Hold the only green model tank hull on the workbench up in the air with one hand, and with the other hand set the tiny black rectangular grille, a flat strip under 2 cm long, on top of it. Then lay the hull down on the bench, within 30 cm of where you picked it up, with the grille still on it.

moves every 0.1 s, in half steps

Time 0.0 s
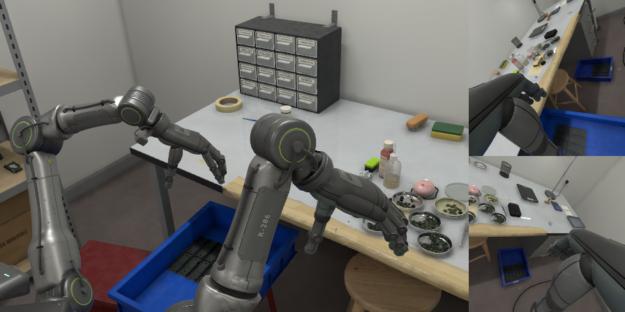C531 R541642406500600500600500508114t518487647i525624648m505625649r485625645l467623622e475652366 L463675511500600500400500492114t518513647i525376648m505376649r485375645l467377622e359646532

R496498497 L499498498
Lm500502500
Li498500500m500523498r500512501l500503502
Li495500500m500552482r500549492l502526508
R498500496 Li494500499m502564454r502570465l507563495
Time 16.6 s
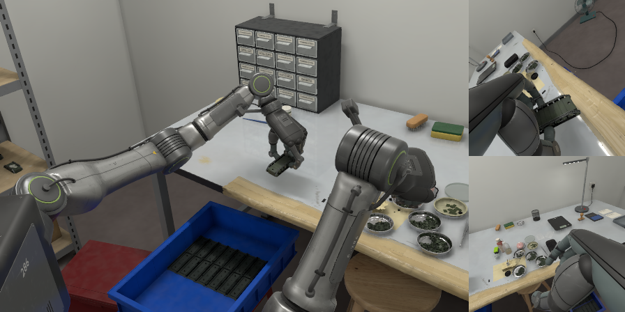C531 R560633432482575563597505523037t518518648i518593649m507552588r488548579l475547571e498652356 L527694554499600501432499573021t520472628i520418629m508448578r489452570l475452563e442669544

R531600535533496507500 L556462387499452498500t500490497m500500497r500499497l500499497
R530600534535496506500 L559476383499452498500
R529600536535494506500 L561482382497452499500m500499498r499499498
R529600536535494506500 L561486382496450497500m500499498l500499499
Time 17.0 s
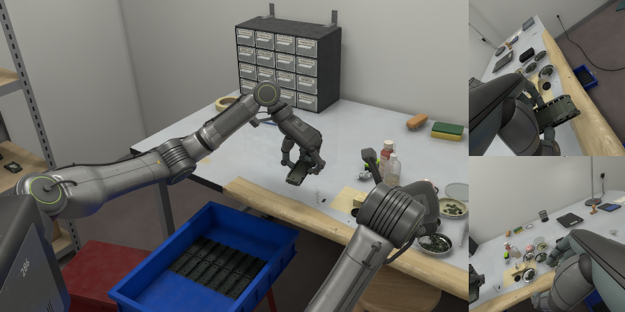C531 R565647438477563574596504526038t518517648i518593649m507552588r488548579l474547571e495667355 L536691537499600501416499554021t520472628i520418629m508448576r489451568l474451561e444676540

R529600536533496507500 L561486382498450496500
R529600536533496507500 L561486382499450498500m500499499r500498499
R527600537533496507500 L561484382499452498500
R529600536533496507500 L562486381499452498500
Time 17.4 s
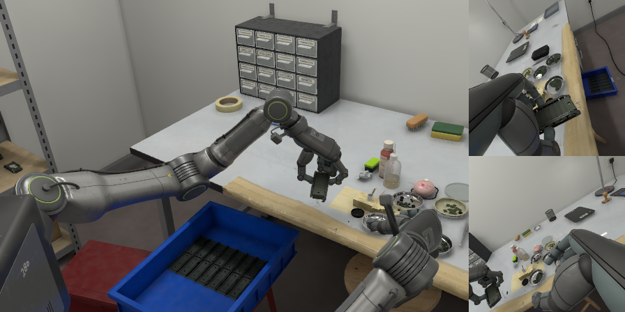C531 R570665446471545585595502531038t518517648i518593649m507552588r488548579l474547571e492677356 L548689516500600500403500525022t520472628i520418629m508446574r488449567l474451561e454683529

R528598535531496506500 L560486380502452499500
R526590534531498506500 L561486379502452499500
R522576527525498504500 L560486380502452499500
R516558521520500503500 L560488380502452499500
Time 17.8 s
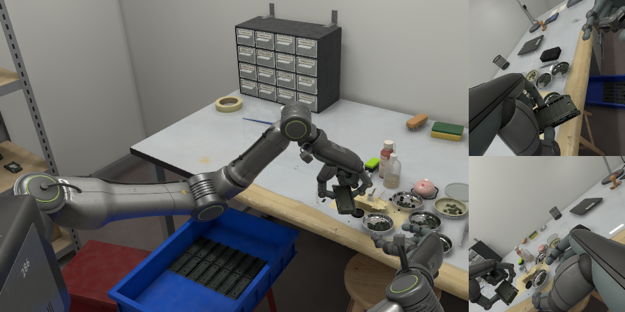C531 R575679452467529590594501534038t518517648i518593649m507552588r488548579l474547571e491679358 L558687496500600500400500497022t520472628i520418629m508446574r488449567l474451561e467687510

R509534511 L556488378502452499500
L552490378502452499500
R497502499 L546492381502460499500
R495496498500500500500 L539496387503470501500
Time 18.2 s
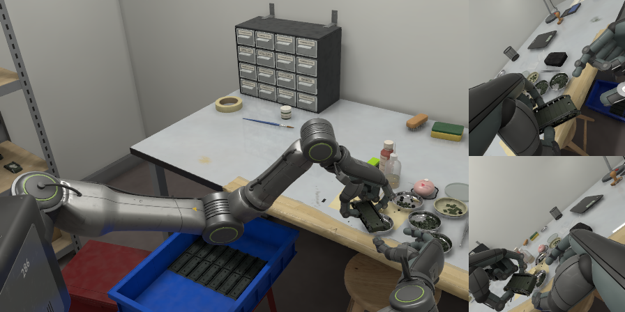C531 R576683454468526591594500533038t518517648i518593649m507552588r488548579l474547571e491677360 L567686477500600500404500471022t520472628i520418629m508446574r488449567l474451561e478687487

L530498406
R495496498 L523500426
L513500454500498500500
hold
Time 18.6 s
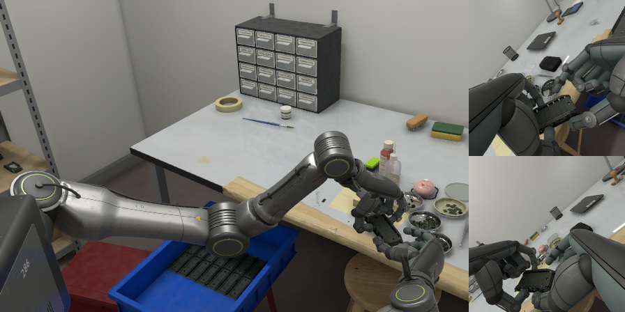C531 R576683454467526591594500534038t518517648i518593649m507552588r488548579l474547571e491676360 L571686466500600500406500467022t520472628i520418629m508446574r488449567l474451561e482686473

hold
hold
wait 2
R490504494512500505500t500503500i500498500
R488512491523500508500t500506500i500495500
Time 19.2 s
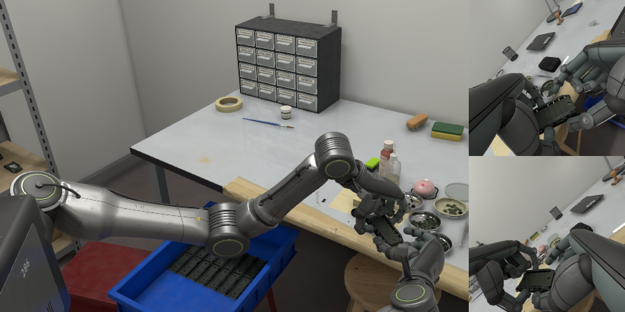C531 R576682454467525591594500534037t518518648i518593649m507552588r488548579l474547571e491676360 L571686465500600500406500467022t520472628i520418629m508446574r488449567l474451561e482686473

R488516491525502509500i500495500
R489510492519502506500t500505500i500495500
Rt500504500i500495500
R491498496505500502500t500504500i500495500
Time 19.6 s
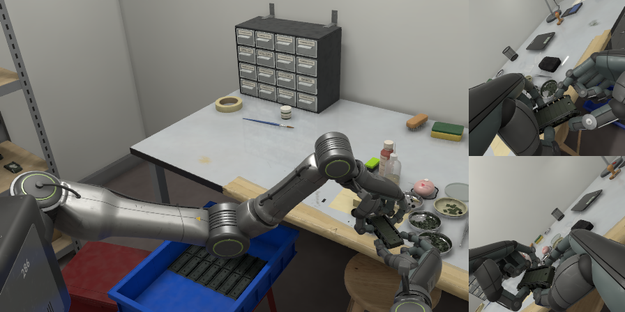C531 R575685453467513594594500533027t518524648i518587649m507552588r488548579l474547571e490681360 L571686465500600500406500467022t520472628i520418629m508446574r488449567l474451561e482686473

Rt500504500i500495500
Rt500504500i500494500
Rt500504500i500499500
Rt500504499i500495499
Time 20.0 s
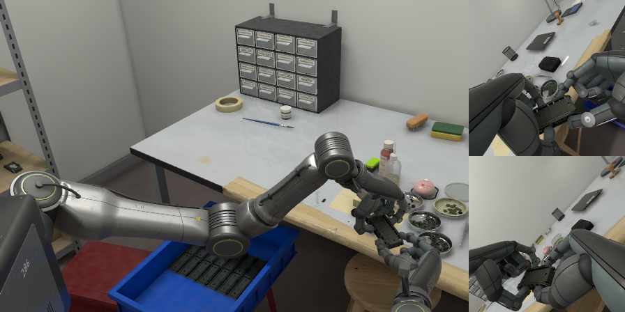C531 R575685453467512594594500533023t518528648i518585650m508552588r488548579l474547571e490681360 L571686465500600500406500467022t519472628i520418629m508446574r488449567l474451561e482686473

Rt501512497i502487497m500500497r500500497l501500498
Rt502519495i503479494m500500496r500500496l501500497
Rt502521495i503477494
Rm500500496r500500496l501500497
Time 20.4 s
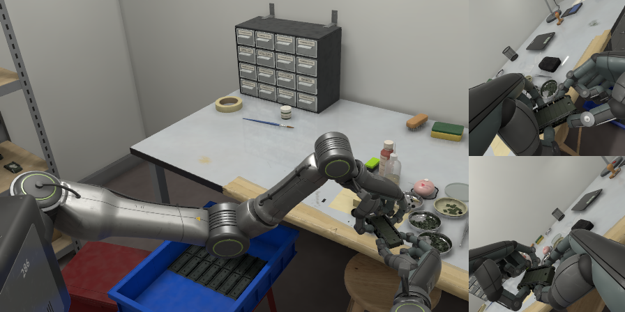C531 R575685453467512594594500533021t518529648i518583649m508552585r488548575l475547568e490681360 L571686465500600500406500467022t519472628i520418629m508446574r488449567l474451561e482686473

Rm500500496l501501497
Rm500500496r500500497 Lt500493498i502509497
Rm500500496r500501497l500500497 L499494498t500498499i501503499
Lt500501500i500499500
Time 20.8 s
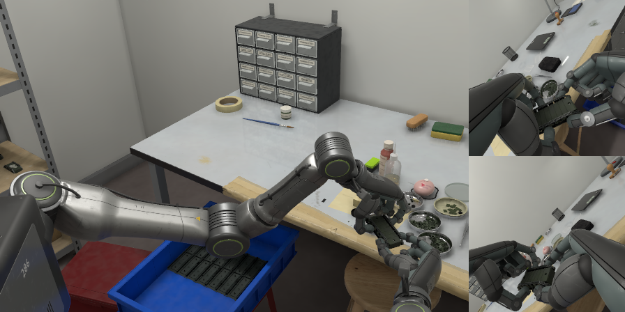C531 R575685453467512594594500533021t518529648i518583649m508552579r489548571l475548564e490681360 L571686465500600500406500467023t519472629i521417630m508446574r488449567l474451561e482686473

Rm500500496r500501497l500500497 L499492498
Rr500501497 L497490499t500501500
L496476502t500501500i500499500
Rt501521494m500501498r499501498l500501499 L493460508t499503500i499497500
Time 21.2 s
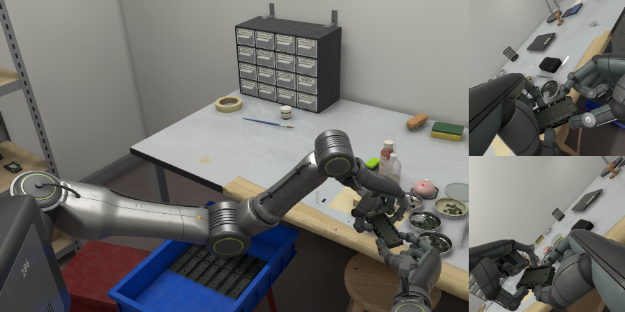C531 R575685453467512594594500533021t519529648i518583649m508552576r489549568l475548562e490681360 L571684465500600500406500467026t520474629i520416630m508446574r488449567l474451561e483685473

L488438525502506499500t499504500i499496500
L482428546502514499500t499504499
R494494497497500499500m500501500r500502499l500501499 L473450579500526500500t500500499m500501506r500502505l501502503
R494494497495500498500 L466482608500536500500m500501507r500502504l501502506
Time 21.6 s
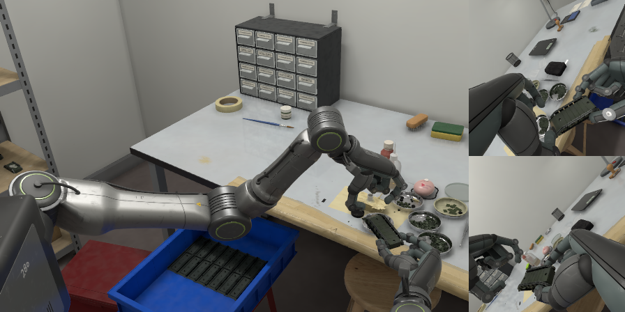C531 R575685453467512594594500533021t518529648i518583649m508553575r488550567l474549561e490681360 L569675472500600501404501473031t519478628i519412630m508447576r488450568l474451561e483679480

R493492499488500495500 L460512627498542501500m500500507r500503505l500501505
R493492499484500495500 L459526632500544500500m500500507r500501506l500501503
R494492497481500494500 L459528632498544501500m500501506l500500502
R494492497482500492500 L458528631499546498500m500501505r500499504l500500502
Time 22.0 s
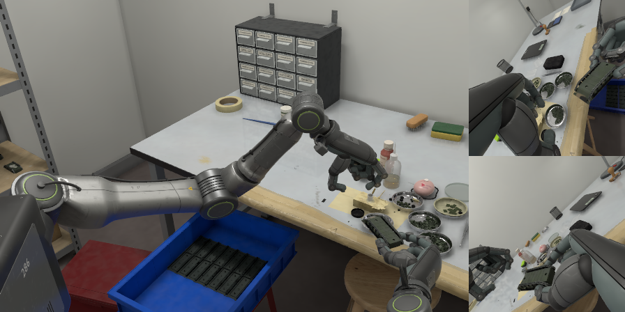C531 R575684453468520592594501533022t518529648i518583649m508554575r488551567l474549560e490681359 L563679493500600501400500497029t519477628i519412630m508448586r488452575l474453567e475680503

R495492496484500493500 L459528632497546499500r500500503
R494494497488500495500 L459532632499544498500l500500502
L459536632500544500500
L460544627500544500500l501500502
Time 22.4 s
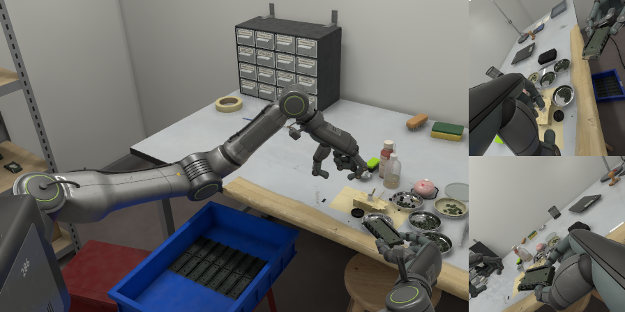C531 R575684453469529591594500533022t518529648i518583649m508554575r488551567l474549560e490680359 L556685518500600501404500527029t519477628i519412630m508448588r488452578l474453569e463678521

L464562613500544500500
R496496497 L470578594499542498500
L479586562499536498500l500501501
L488580532500528500500
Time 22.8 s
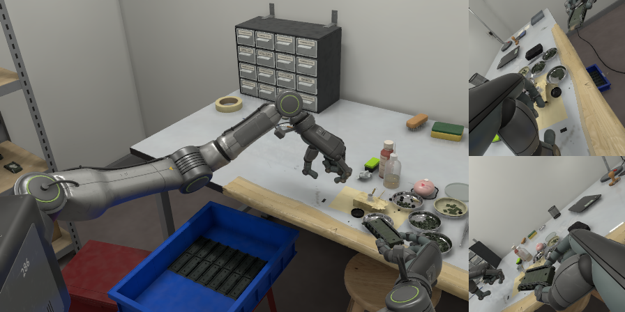C531 R575684453468529590594500533022t518529648i518583649m508554575r488551567l474549560e490680359 L552698533501600500413501549029t519477628i519412630m508448588r488452578l475453571e456677529

L494552510500518500500
hold
hold
hold
hold
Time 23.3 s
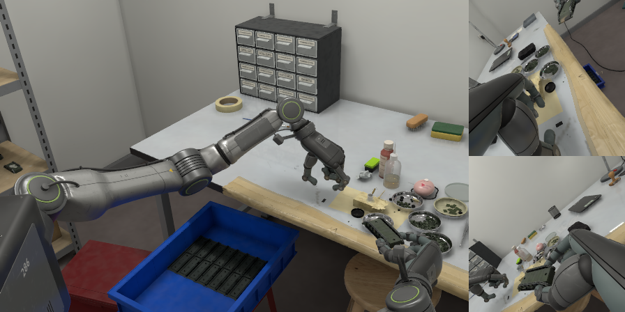C531 R575684453468529590594500533022t518529648i518583649m508554575r488551567l474549560e490680359 L551703534500600500415500553029t519477628i519412630m508448588r488452578l474454571e456678529

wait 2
R494496497
R491494496
R490494494
hold
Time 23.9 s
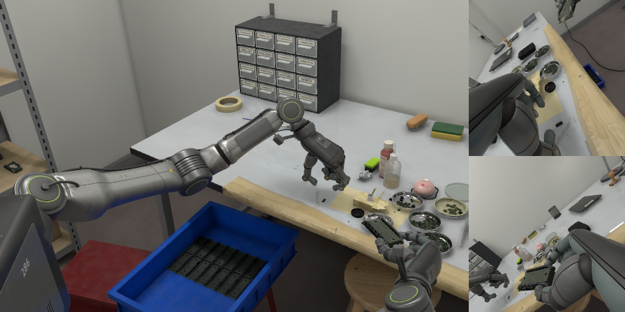C531 R575684453468529590594500533022t518529648i518583649m508554575r488551567l474549560e490681359 L551703534500600500415500553029t519477628i519412630m508448588r488452578l474454571e456678529

R493496495t503521495
hold
hold
L497504499i500501500
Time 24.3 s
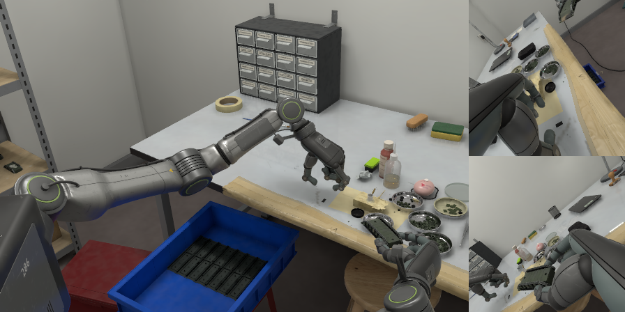C531 R574684453468529590594500533022t519529648i518583649m508554575r488551567l474549560e490682359 L551703534500600500415500553029t519477628i519412630m508448588r488452578l474454571e456678529

L497512499500498500500t501497500i501505500
L499520498500494500500t501493500i501508500
L498526496500492500500t501490500i501510500
L498528496500492500500t501489500i500505500
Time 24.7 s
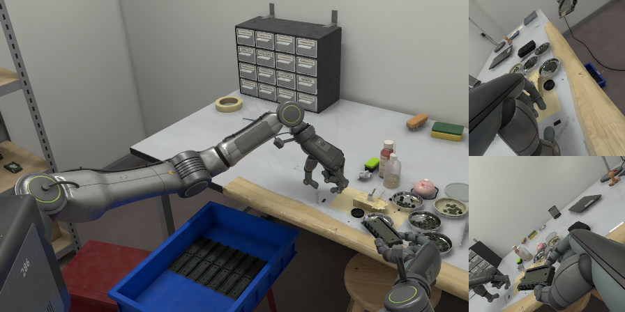C531 R574684453468529590594500533022t519529648i518583649m508554575r488551567l474549560e490682359 L551706534500600500414500551019t520470628i520420630m508448588r488452578l474454571e455680529

L498528496500494500500t501492500i501505500
L498528496500494500500t500505500i501502499
L499524498502494499500t500503499i501506498m500500498r500500498l501500498
L497518499t500503500i500502500m500500501r499500500l501500500
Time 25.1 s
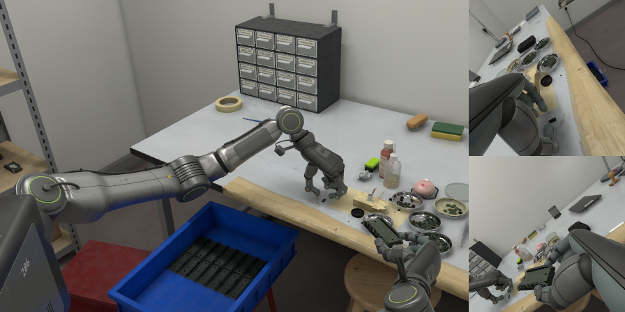C531 R574684453468529590594500533022t519529648i518583649m508554575r488551567l474549560e490682359 L551711534500600500412500548014t520468628i521425629m508448587r488452578l474454571e454684528

L497514499t501497500r500500501
L496510497t500496500r500500501l500500501
L498508496t500495500
L498506496t500497499i500504499m500500499r500500499l500500499
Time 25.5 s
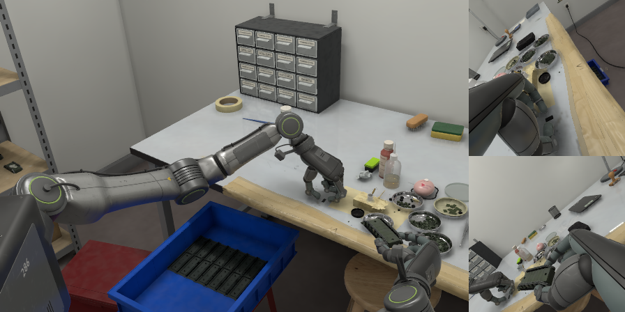C531 R574684453468529590594500533022t519529648i518583649m508554575r488551567l474549560e490681359 L551714534500600501412500547009t521464628i521426630m508448589r488452579l475454571e453686528

L499506498t500500501i500501500m499500500r500499500l501500500
L497508499t500501500i500501500l501500500
L497508499t500499501i500498501r500500501l500500501
Lt500499500
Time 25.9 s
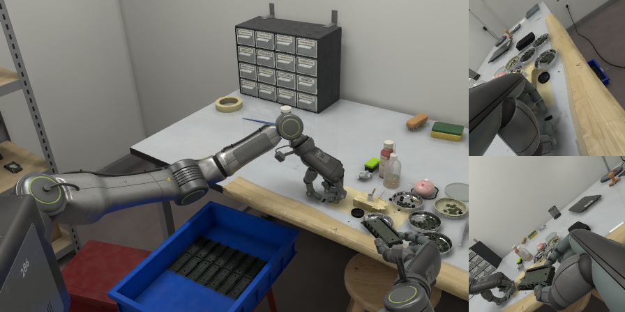C531 R574684453468529590594500533022t519529648i518583649m508554575r488551567l474549560e490681359 L551715534501600501412500547007t521463628i522428629m507448588r488452579l475454571e453686528

L497508499i499497501
R496498497
Lt500500501i499497502
hold
Li499497503
Lt500498501i500501502
L497504499t500496501i500503502
L497502499i500504501
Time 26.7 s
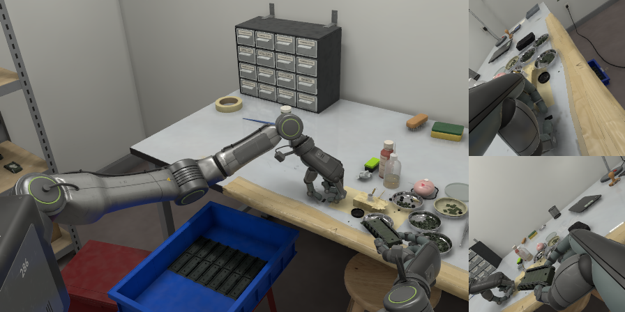C531 R574684453468529590594500533022t519529648i518583649m508554575r488551567l474549560e490681359 L552715534501600501412500547004t521460628i522428629m507448588r488452579l474454571e453686528

Lt500497500i500504501
Lt500497500i500504501
Lt500497500i500504501
L495504498t500497500i500504501
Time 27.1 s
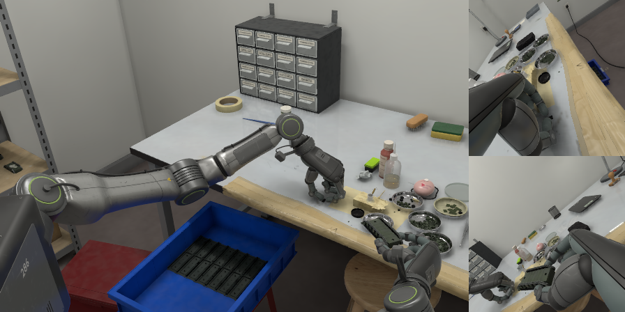C531 R574684453468529590594500533022t519529648i518583649m508554575r488551567l474549560e490682359 L552715533501600500412500547000t521457628i522432629m507448588r488452579l474454571e453686528

Lt500496500i500504501
Lt500496500i500504501
Lt500500499i500501500
Lt501498498i501502498m500500498r500500498l500500498
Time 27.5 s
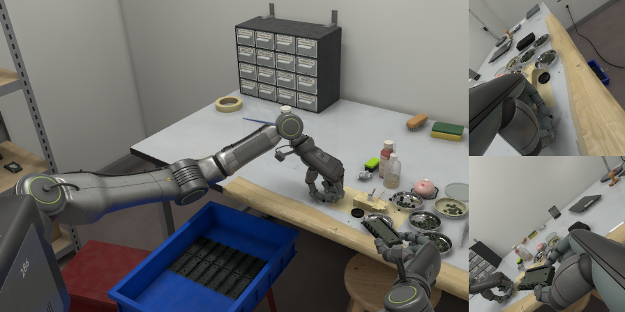C531 R574684453468529590594500533022t519529648i518583649m508554575r488551567l474549560e490682359 L552714533501600500412500547000t520455629i522435630m507449588r488452579l474454571e453686528

Lt501497497i501503498m501500496r500500496l501500497
L497500499
L497494499m500500496r500500496l501499497
L497488499m500500496r500500496l501499497
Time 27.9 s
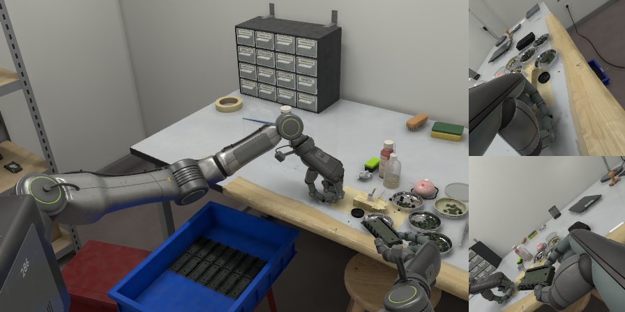C531 R574684453468529590594500533022t519529648i518583649m508554575r488551567l474549560e490682359 L552715534500600500412500547000t521455628i523435629m508449584r488452575l475453568e453686528

L496480497m500500496
L496470497t500497499m500500496r500500497l500499497
L496464497
L499466498m500499497r500499497l500499497
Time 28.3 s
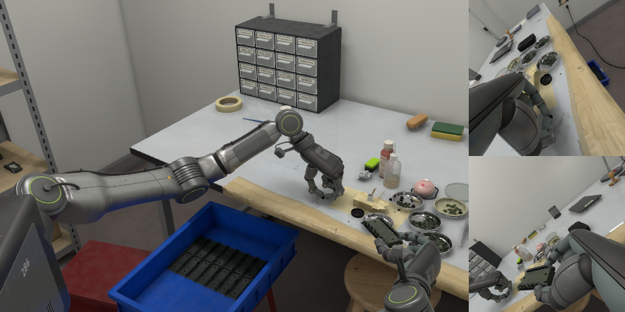C531 R574684453468529590594500533022t519529648i518583649m508554575r488551567l474549560e490682359 L551711534500600501412500547000t521455628i523435629m508448579r489452571l475452564e453684529

hold
hold
Li500504498r499498499l500499499
Rt501521495 L496496497
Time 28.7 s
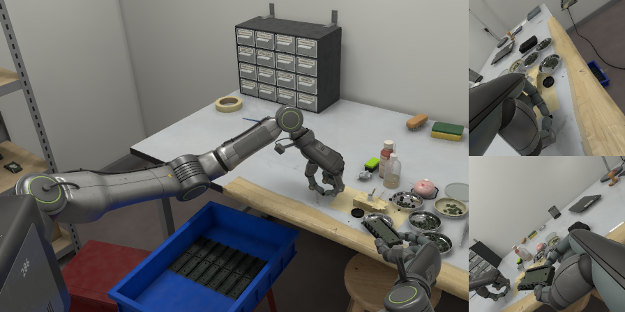C531 R574684453468529590594500533022t519529648i518583649m508554575r488551567l474549560e490682359 L551709534500600501412500547000t521455628i522435629m508447577r489451569l475451562e454683529

hold
hold
L499472498498504501500
L500446496498510501500
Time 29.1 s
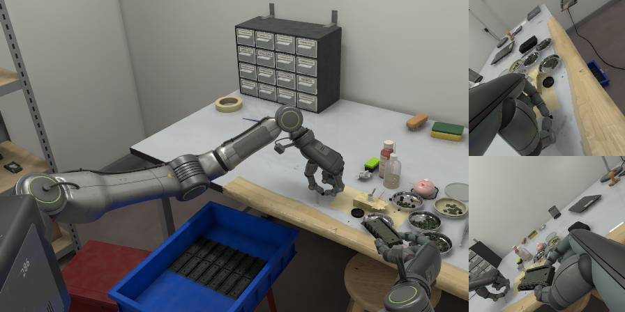C531 R574684453468529590594500533022t518529648i518583649m508554575r488551567l474549560e490682359 L551709534500600501412500547000t521455628i522435629m508448577r488450568l474451562e454683529

L504410482497518499500
L507394462500526500500
L516392434500530500500
L523406410500532500500
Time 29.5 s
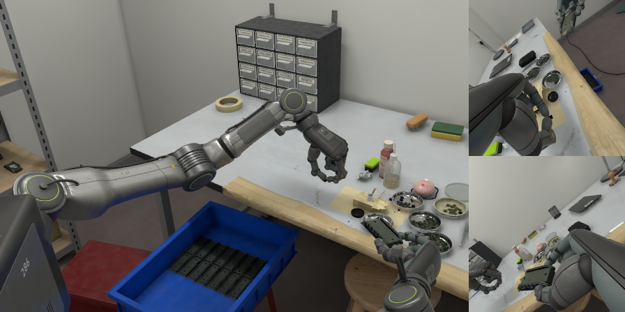C531 R574684453468529590594500533022t518529648i518583649m508554575r488551567l474549560e490682359 L553693529500600499419501558000t521455628i522435629m508448577r488450568l474451562e460673527

L531428390500532500500
L533444377500532500500
L534456372500534500500
L535460369500534500500
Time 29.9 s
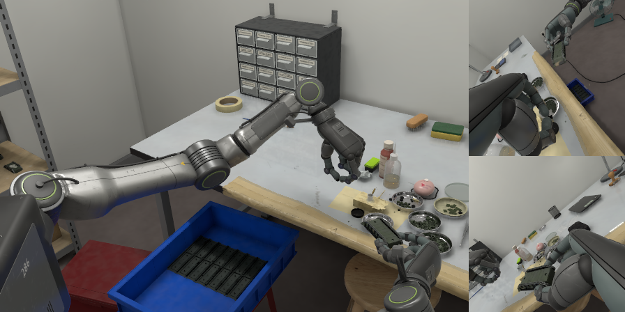C531 R574684453468529590594500533022t518529648i518583649m508554575r488551567l474549560e490682359 L558684513500600499429500571000t521455628i522435629m508448577r488450568l474451562e471666516

L536464366500534500500
L536464366500532500500
L536468366500532500500
L534472367502532499500
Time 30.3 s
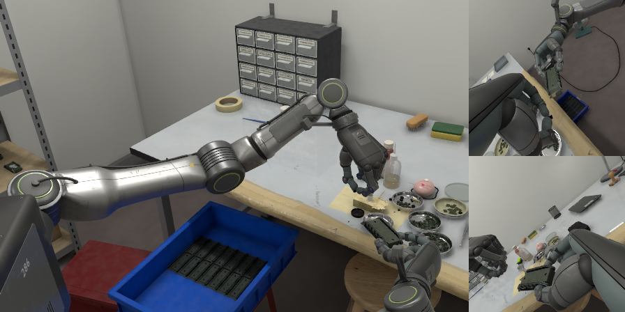C531 R574684453468529590594500533022t518529648i518583649m508554575r488551567l474549560e490682359 L564678491500600499444500583000t521455628i522435629m508448577r488450568l474451562e481659501

L534482367502532499500
L534494372501532497500
L529512391499526498500
L522524415500518500500
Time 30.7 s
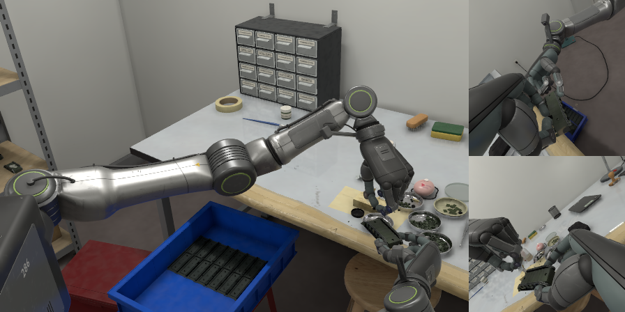C531 R574684453468529590594500533022t518529648i518583649m508554575r488551567l474549560e490682359 L572676467500600500463500593000t521455628i522435629m508448577r488450568l474451562e488650485

L511522450
hold
hold
L495498496499500498500
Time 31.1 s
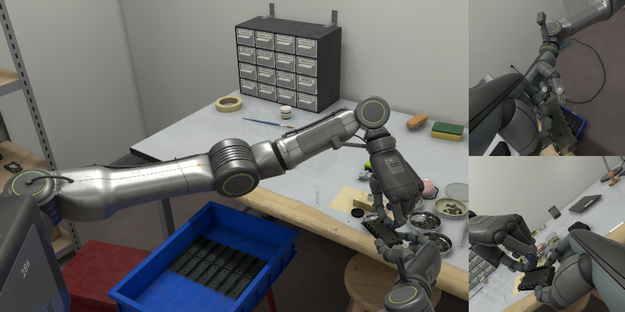C531 R574684453468529590594500533022t518529648i518583649m508554575r488551567l474549560e490682359 L574680462499600500466500594000t521455628i522435629m508448577r488450568l474451562e489647480

hold
hold
L490508494
L484518491501500497500
L484524491
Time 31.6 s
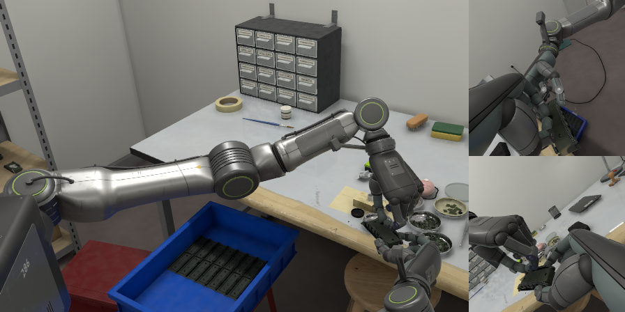C531 R574684453468529590594500533022t518529648i518583649m508554575r488551567l474549560e490682359 L574680461500600500466500594000t521455628i522435629m508448577r488450568l474451562e489650481

L488522495
L494512497
hold
Lt501495497i501503499
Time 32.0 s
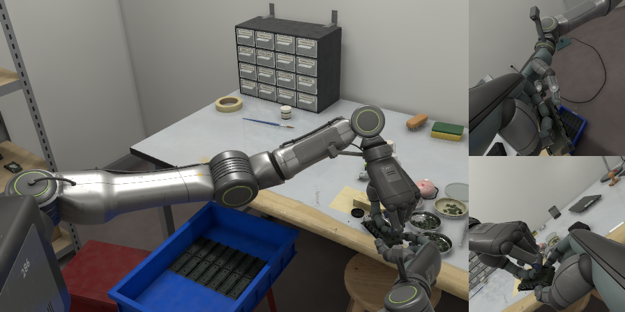C531 R574684453468529590594500533022t518529648i518583649m508554575r488551567l474549560e490682359 L572684461501600500466500594000t521455628i522435629m508448577r488450568l474451562e488656481

hold
hold
hold
hold
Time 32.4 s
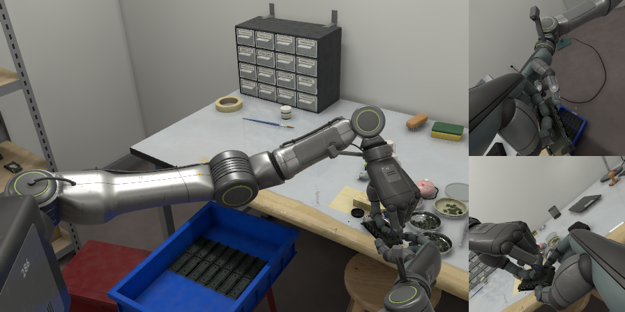C531 R574684453468529590594500533022t518529648i518583649m508554575r488551567l474549560e490682359 L572684461501600500466500594000t521455628i523435630m508448577r488450568l474451562e488655481

L494498497
hold
hold
Rt503521495 L495498498
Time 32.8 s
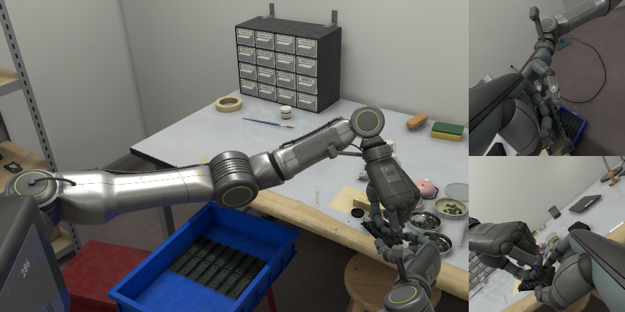C531 R574684453468529590594500533022t518529648i518583649m508554575r488551567l474549560e490682359 L572684460501600500466500594000t521455628i523435630m508448577r488450568l474451562e488656482

hold
Lt500496498
hold
Lt500498499i500502499
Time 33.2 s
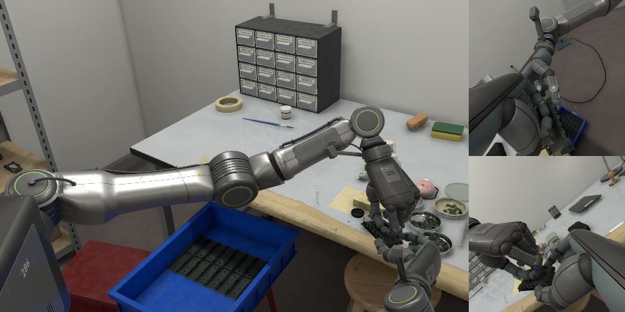C531 R574684453468529590594500533022t518529648i518582649m508554575r488551567l474549560e490682359 L572684461501600500466500594000t521455628i523435630m508448577r488450568l474451562e488656482

L496496497t501500500i500501500
L496492497t500501500i500499500
L496490497
L495488498t500502500i500498500
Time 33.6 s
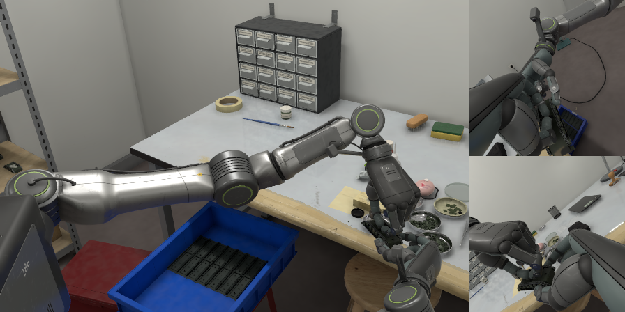C531 R574684453468529590594500533022t518529648i518582649m508554575r488551567l474549560e490682359 L572683461501600500466500594000t521456628i523434630m508448577r488450568l474451562e488655482

L495484498t500504500i499495500m500501505r500501502l500502503
L491480505t500508500i499492500m500500507r500500504l501502504
L485476518501500502500t499511502i498490500m500500507r500501504l500501503
L483478523501490502500t499512502i498489500m500500506l501502504
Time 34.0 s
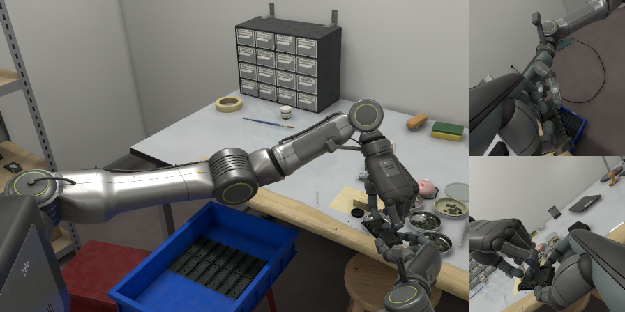C531 R574684453468529590594500533022t518529648i518582649m508554575r488551567l474549560e490682359 L572681462501600500466500594008t521463628i522426630m508448583r488451572l474452565e488654482

L486484519501470502500t499511502i498489500m500500504r500500502l501502504
L490492508500454500500t499511500i499489499m500500503r500500502
L494496501500442500500t496511505i498489504r500500502
L496498497500434500500t496507505i498492506r500500502l500500502
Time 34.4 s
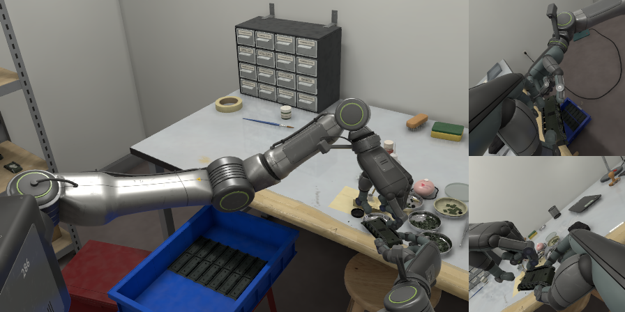C531 R574684453468529590594500533022t518529648i518582649m508554575r488551567l474549560e490682359 L570679464500600501443500582032t518479632i519410632m508448588r488451575l475454569e486663487

L496498497500422500500t497503503r500500502l500499501
L497498495500412500500t499501501r500500502l500499501
L498498496499400498500r500500502l500499501
L497498495499390498500r500501502
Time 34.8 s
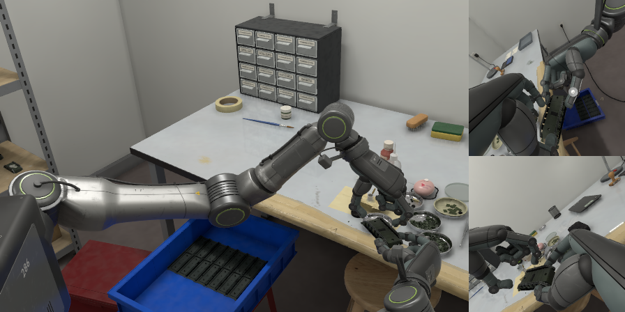C531 R574684453468529590594500533022t518529648i518582649m508554575r488551567l474549560e490682359 L570679464499600500414499550035t516481634i518408636m508448588r488451577l474454571e483675487

L498498496500382500500t502500500
L498496496500376500500
L498498496502384499500
L498506496502420499500
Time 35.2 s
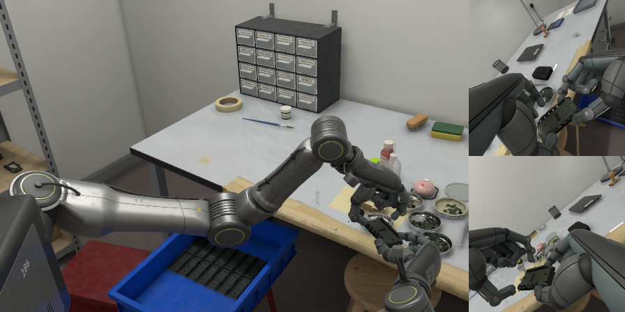C531 R574684453468529590594500533022t518529648i518582649m508554575r488551567l474549560e490682359 L570680464500600499401500484035t518481634i518408636m508448588r488452579l474453571e483681477

L496518497
L497528499503486501500
L496534497
L498532496
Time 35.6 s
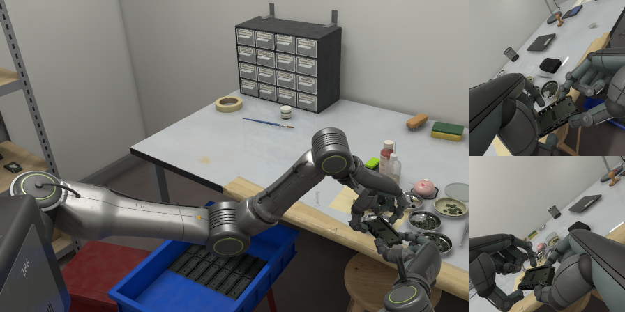C531 R574684453468529590594500533022t518529648i518582649m508554575r488551567l474549560e490682359 L570684464500600499406500466035t518481634i518408636m508448588r488452579l474453571e483685473

L498526496
hold
L497506499
hold
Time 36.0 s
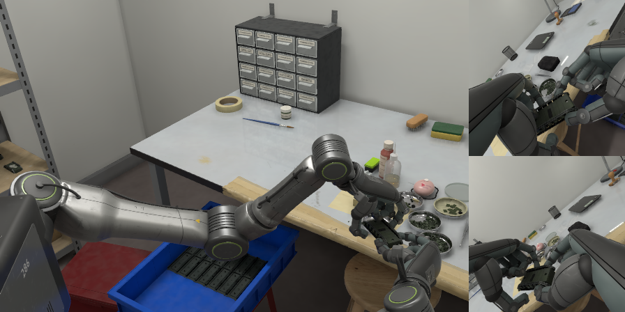C531 R574684453468529590594500533022t518529648i518582649m508554575r488551567l474549560e490682359 L570687464500600500406500467035t518481634i518408636m508448588r488452579l474453571e482687472

hold
hold
hold
L499498498
L500498500
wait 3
Lt500499499i500501499
Lt501496494i501504494
